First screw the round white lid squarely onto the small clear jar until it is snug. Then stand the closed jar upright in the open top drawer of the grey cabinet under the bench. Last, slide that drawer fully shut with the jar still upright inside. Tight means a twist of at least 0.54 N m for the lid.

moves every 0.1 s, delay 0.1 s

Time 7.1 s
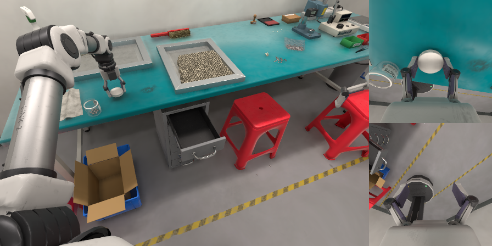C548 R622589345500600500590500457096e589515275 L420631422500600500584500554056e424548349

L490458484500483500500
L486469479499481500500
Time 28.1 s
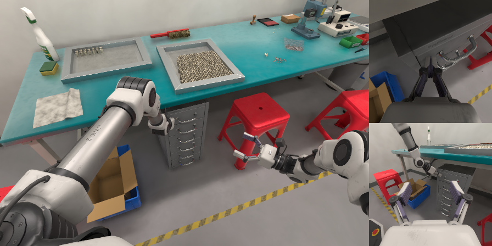C548 R553646358415500553553500585086e587575298 L480686427516561577598500480000e464581353

L498498506
hold
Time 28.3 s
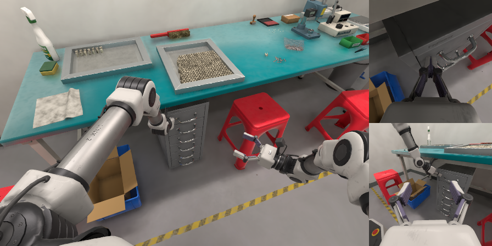C548 R553646358415500553553500585086e587575297 L480686427516561577598500480000e464581353

L499498502501499500513
L502496494
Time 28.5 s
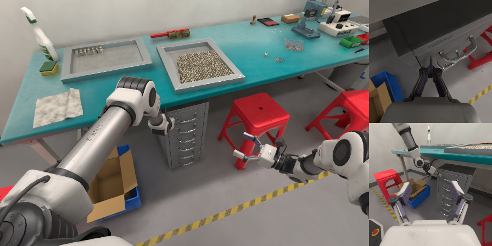C548 R553646358415500553553500585086e587575297 L480686427516561577598500480000e465581353

R500499499 L507493482501500500536
L512491468
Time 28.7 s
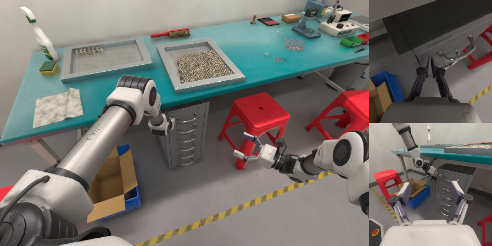C548 R553646358415500553553500585086e587575297 L481685425515561578598500481018e465580352

L515491459500500500526
R500499498 L516491457
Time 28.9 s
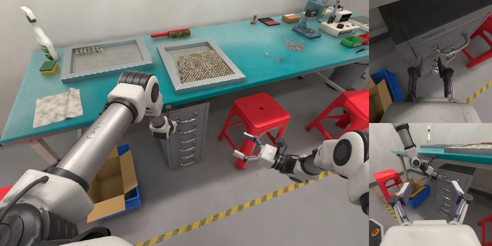C548 R553646358415500553553500585086e587575297 L484684418516561578598500480039e467576352

L515492461500500500523
L512494468
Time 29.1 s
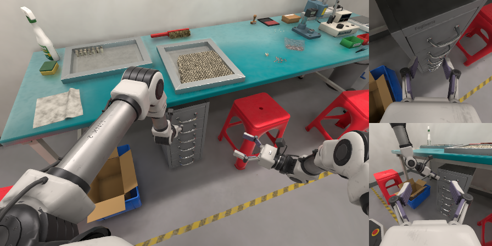C548 R553646358415500553553500585086e587575297 L486682410515561578598500481061e471573351

L508495478
R500499499 L504498488
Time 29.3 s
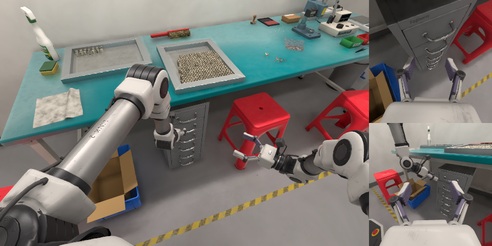C548 R553646358415500553553500585086e587575297 L489681404516561578598500480070e474570350

hold
hold
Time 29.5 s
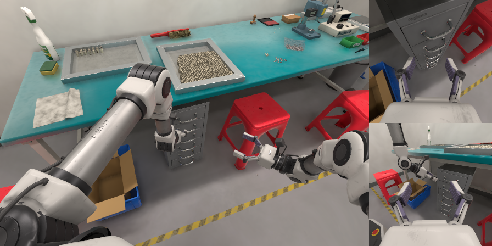C548 R553646358415500553553500585086e587575297 L489681403515561578598500481070e476570350

hold
hold
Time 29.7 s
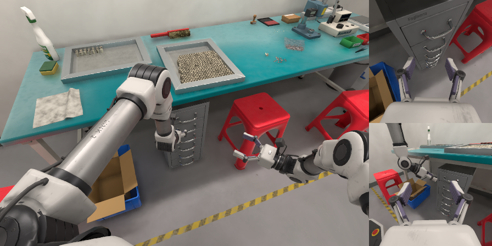C548 R553646358415500553553500585086e587575297 L489681403516561578598500480070e476570349

hold
hold
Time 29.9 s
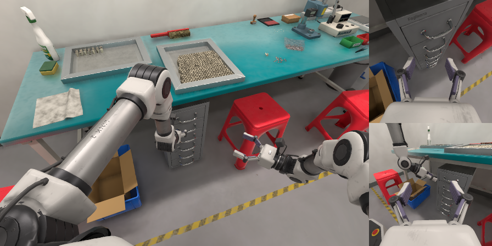C548 R553646358415500553553500585086e587575297 L489681403516561578598500480070e476570349

hold
hold
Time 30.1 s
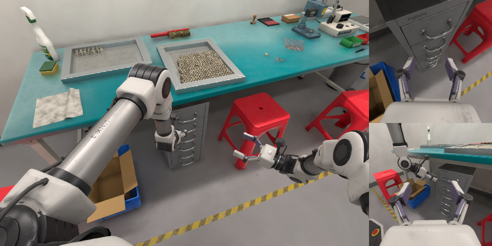C548 R553646358415500553553500585086e587575297 L489681403516561578598500480070e476570349

hold
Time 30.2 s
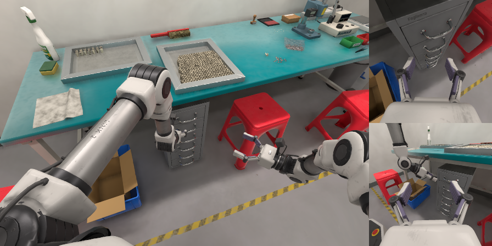C548 R553646358415500553553500585086e587575297 L489681403516561578598500480070e476570349

R500499499
done
